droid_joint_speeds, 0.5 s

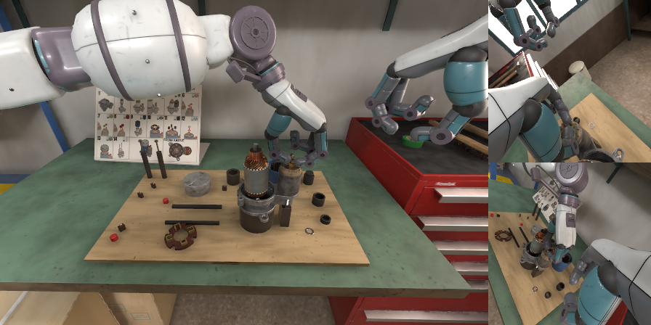R joints 4 110 58 127 106 -65 24, 570 -239 297, 0 0 -100, 84 53 0, 7, tips 24 39 134, 26 78 136, 9 54 93. L joints 139 28 -90 99 121 -66 -32, 653 -92 195, 0 6 -100, 17 98 6, 0, tips 26 -45 133, 28 -72 136, 9 -54 85. Torso joints 323. Base. Camera 257 2 436, 86 2 -52, 2 -100 0

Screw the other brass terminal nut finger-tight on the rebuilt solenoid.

[0.00, 0.00, 0.00, 0.00, 0.00, 0.00, 0.00, 0.94, 0.000, 0.000, 0.000, 0.000, 0.000, 0.000, 0.000, 0.000, 0.000, 0.00, -0.01, 0.00, -0.01, 0.01, -0.02, -0.03, 1.00, -0.001, 0.004, 0.002, -0.001, -0.003, 0.003, 0.000, -0.001, -0.008, 0.000, 0.000, 0.000, 0.000]
